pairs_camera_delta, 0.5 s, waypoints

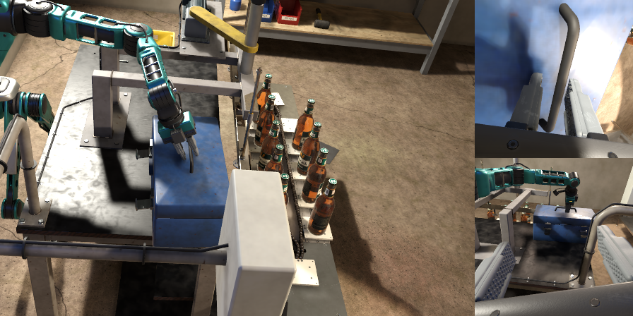R -855 -258 1322, 97 7 24, 18 43 -88, 94. L -139 -17 1527, 28 69 66, 95 -31 -9, 28. Camera 1177, 14 -76 -64

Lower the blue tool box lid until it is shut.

R: position x=+1 y=+0 z=+0 rotation rx=+0.1 ry=+0.0 rz=+0.0 | L: position x=+1 y=+2 z=+2 rotation rx=+0.0 ry=+0.5 rz=-0.4 grip=-28
